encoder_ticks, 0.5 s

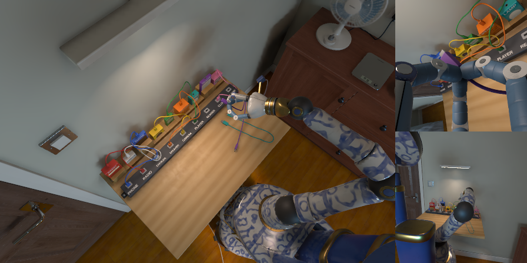R joints 130 39 125 115 0 34 144, 485 -100 287, 82 32 -47, -44 -16 -88, 0, tips 0 -7 131, 8 3 134, -8 3 134. Torso joints 399. Base. Camera 276 297 1052, 26 -29 -92, -73 -68 0
3533,2494,3470,3353,2053,2436,3684,0,0,-7,131,8,3,134,-8,3,134,399,0,0,2048

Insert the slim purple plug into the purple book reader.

3531,2490,3463,3362,2052,2429,3680,20,0,9,117,-19,-11,104,20,-11,104,399,0,0,2048
